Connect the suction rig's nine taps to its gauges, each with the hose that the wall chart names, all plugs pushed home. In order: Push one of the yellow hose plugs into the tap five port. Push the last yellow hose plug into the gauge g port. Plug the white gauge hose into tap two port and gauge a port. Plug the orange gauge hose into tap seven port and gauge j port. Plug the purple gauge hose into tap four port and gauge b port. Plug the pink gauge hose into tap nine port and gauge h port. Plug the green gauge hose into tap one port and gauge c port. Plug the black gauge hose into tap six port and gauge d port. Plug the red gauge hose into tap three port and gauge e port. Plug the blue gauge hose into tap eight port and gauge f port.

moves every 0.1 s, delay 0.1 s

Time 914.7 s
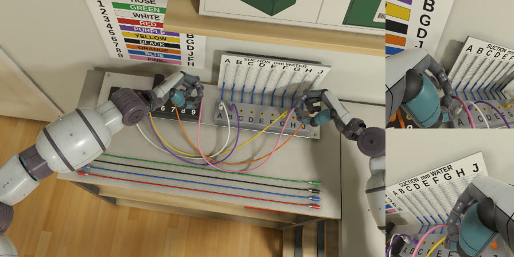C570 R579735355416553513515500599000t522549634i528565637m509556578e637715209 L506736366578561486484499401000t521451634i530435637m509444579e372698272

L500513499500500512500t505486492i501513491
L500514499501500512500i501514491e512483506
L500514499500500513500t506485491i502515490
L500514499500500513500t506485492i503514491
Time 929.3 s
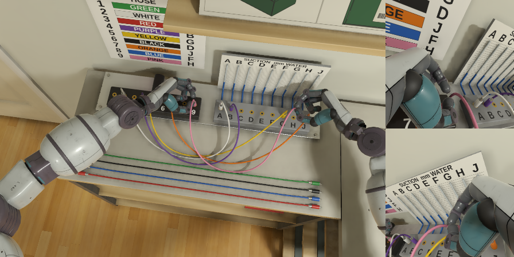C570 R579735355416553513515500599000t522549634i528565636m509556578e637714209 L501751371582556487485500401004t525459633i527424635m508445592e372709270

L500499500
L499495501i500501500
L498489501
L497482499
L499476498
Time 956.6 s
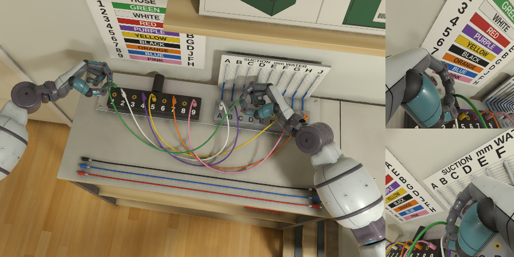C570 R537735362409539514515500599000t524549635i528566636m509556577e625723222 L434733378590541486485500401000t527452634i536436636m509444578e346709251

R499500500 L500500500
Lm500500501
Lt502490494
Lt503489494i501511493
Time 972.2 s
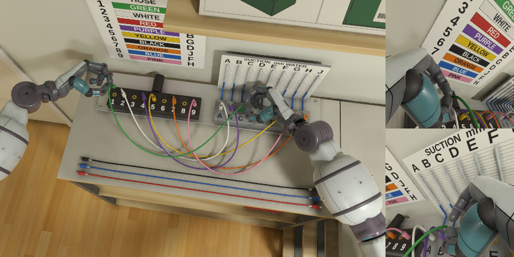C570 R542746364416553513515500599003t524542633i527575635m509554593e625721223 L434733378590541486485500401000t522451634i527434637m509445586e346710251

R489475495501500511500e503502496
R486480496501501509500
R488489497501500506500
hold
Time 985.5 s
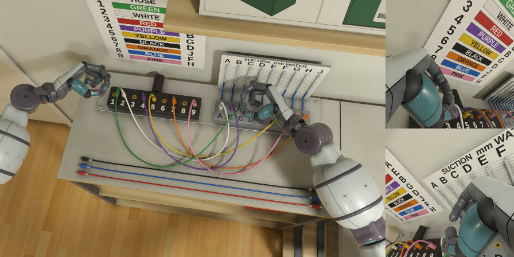C570 R536735362409539514515500599003t524542633i527576635m509554593e626723222 L432735378590540486485500401000t526450633i528435634m509443575e347720250

Lt498502499i501498501m500499499
L499500498503502502500t498503500i500496501m500500501
L498499494508505506500t499508500i499491501m500503507
L496499491512507509500t499512501i498487501m500503514
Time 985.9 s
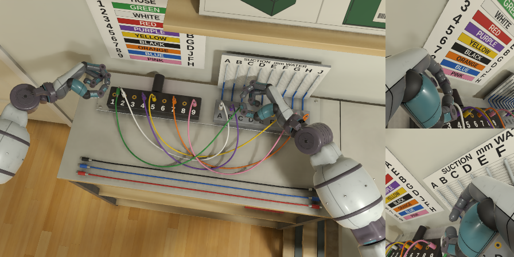C570 R536735362409539514515500599003t524542633i527576635m509554593e626723222 L431735377588545486481505402000t524454632i529431635m509443576e347720250

L496499490514508510500t500512501i498488501m500501512
L497500490514507510500t500507500m500500508
L498500490513507510500t500502500i499498500m499500506e495495497
L498501491513508510500t500499500e495494496
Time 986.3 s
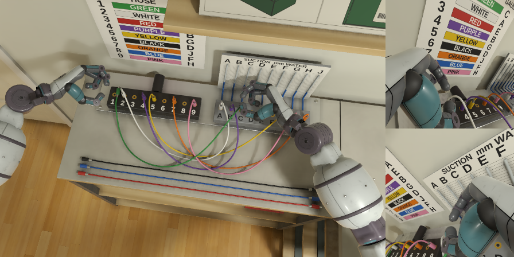C570 R536735362409539514515500599003t524542633i527576635m509554593e625723222 L429736372579560488469522407012t524464633i527419636m509446590e345719247

L497501491514508510500i500501499e496497497
L498502491513508510500
L499502491513507510500i500502500
L500504491513507510500t500499500
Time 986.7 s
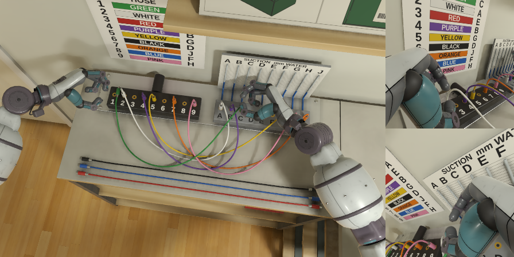C570 R536735362409539514515500599003t524542633i527576635m509554593e625723222 L428737369568574494455534418010t524463633i526420635m508446592e342718245

L500504491513508510500
L500504492513508510500
L500505492513507510500
L501506492513507510500
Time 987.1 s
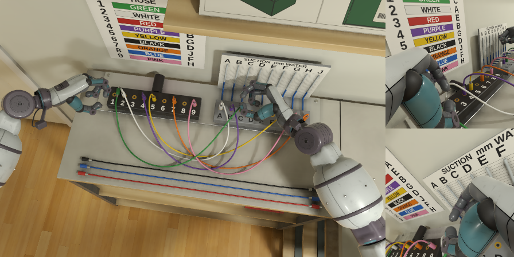C570 R536735362409539514515500599003t524542633i527576635m509554593e625723222 L427739366555583504441542431009t524463633i526421636m508446592e340719243

L502506492513508510500
L502506492513508510500
L502507492513507510500
L503508492513508510500e495498494
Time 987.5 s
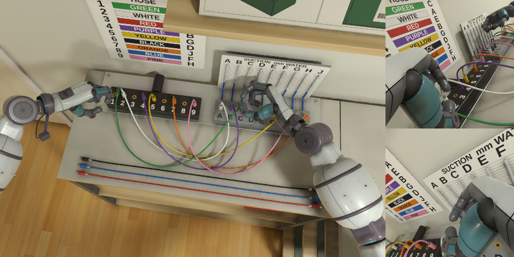C570 R536735362409539514515500599003t524542633i527576635m509554593e625723222 L428742363543589516428545448009t524463633i526421636m508446592e339719241

L503509492513508510500
L503509493514507510500
L504510492514507510500
L504510493513508510500
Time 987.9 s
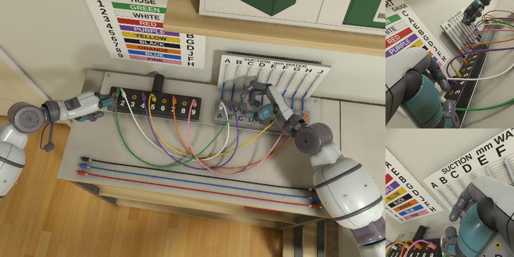C570 R536735362409539514515500599003t524542633i527576635m509554593e626723222 L429747360532589531416542466009t524463633i526421636m508446592e336719238

L504511493513508510500
L504509495510506507500t500499501
hold
Lt500499500
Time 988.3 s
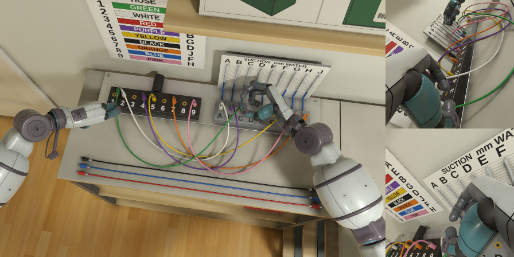C570 R536735362409539514515500599003t524542633i527576635m509554593e626723222 L430750358526587542410538479008t524462634i526421636m508446592e335720236

L500501500500500500500
hold
hold
hold
L502506503
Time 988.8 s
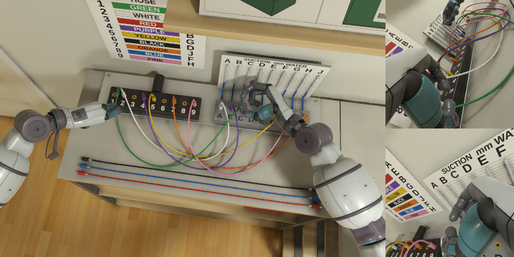C570 R536735362409539514515500599003t524542633i527576635m509554593e626723222 L430750358526587542410537479007t524461633i526421636m508446592e335720236

L503512506
L504517507
L504517508e506504507
L504516508
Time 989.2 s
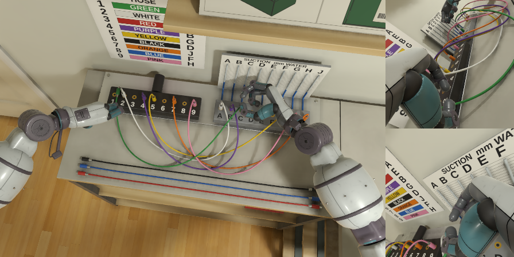C570 R536735362409539514515500599003t524542633i527576635m509554593e626723222 L431755361527587541410537479007t524461633i526421636m508446592e338723238

L504514507500500500500
L503513505
L502509505
hold
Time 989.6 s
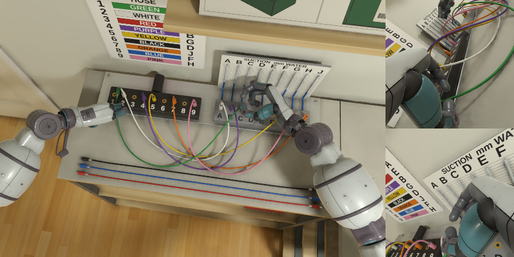C570 R536735362409539514515500599003t524542633i527576635m509554593e626723222 L433761363527587541410538479007t524461633i526421636m508446592e340725240

L501501500
hold
hold
Lt500499500i500502500
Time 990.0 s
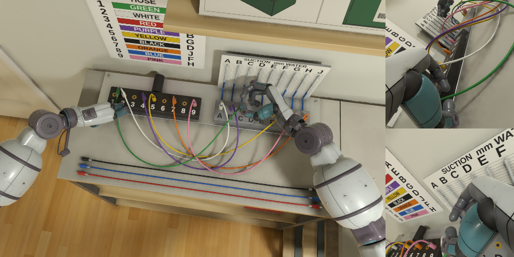C570 R536735362409539514515500599003t524542633i527576635m509554593e626723222 L433762364527587541410537479007t524461633i526421636m508446592e340726241

Lt500496500i500505500
hold
Lt500496500i501505500
Lt500497500i501505500
Lt500497500i501505500
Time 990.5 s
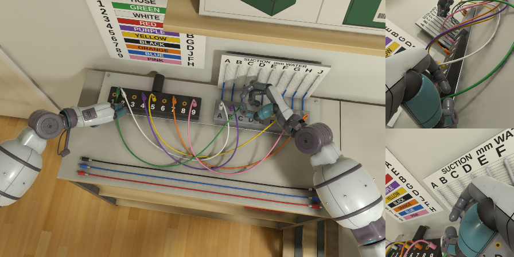C570 R536735362409539514515500599003t524542633i527576635m509554593e626723222 L433762364527587541410537479001t524457633i527427636m508446592e340726241

Lt500497500i500505500
Lt500496500i500505500
Lt500496500
Lt500496500i501506499
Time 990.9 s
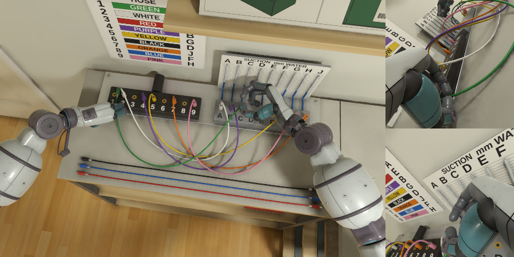C570 R536735362409539514515500599003t524542633i527575635m509554593e626723222 L433762364527587541410537479000t524454633i527433636m508446592e340726241

Lt500496500
Lt500495499i501505498
Lt500496497i501505496
Lt502487492i503513491m501500497
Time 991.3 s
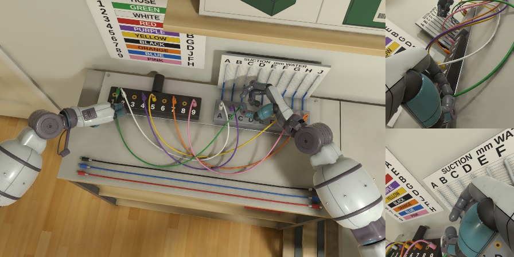C570 R536735362409539514515500599003t524542633i527575635m509554593e626723222 L433762364527587541410537479000t524452635i528434637m508446592e340726240

Lt503480488i504520486m501500496
Lt503478487i505522485
Li505521485m500500496
Lm500500496
